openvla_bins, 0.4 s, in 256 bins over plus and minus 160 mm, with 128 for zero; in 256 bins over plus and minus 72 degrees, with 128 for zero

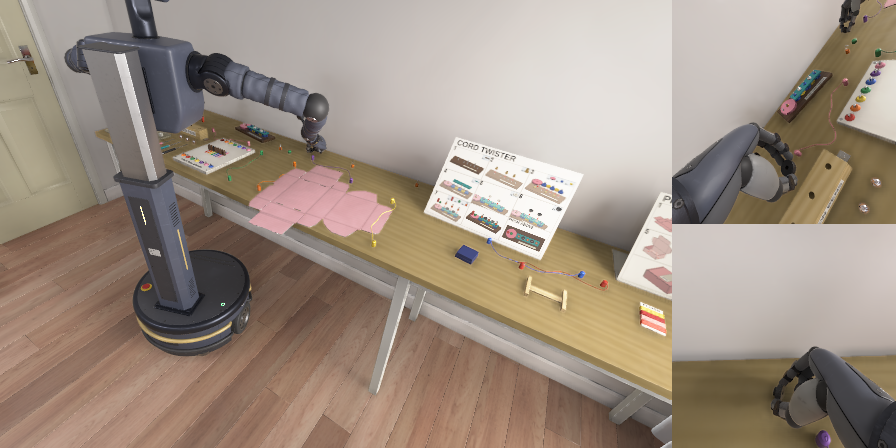R -122 -371 1689, -41 37 83, 78 -32 53, 10, tips 15 29 124, 15 63 126, 7 44 66, -10 41 59, -22 41 54. L -704 -574 1696, -8 80 59, -84 27 -47, 19, tips 15 -30 125, 24 -63 125, 6 -64 126, -9 -41 62, -21 -39 57. Base. Camera 723, 8 -81 -59

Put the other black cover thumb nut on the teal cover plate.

127 125 126 98 140 108 0 128 128 128 128 128 128 128 128 128 128 128 128 128 128 128 128 128 128 128 128 128 10 128 128 128 128 128 128 128 128 128 128 128 128 128 128 128 128 128 128
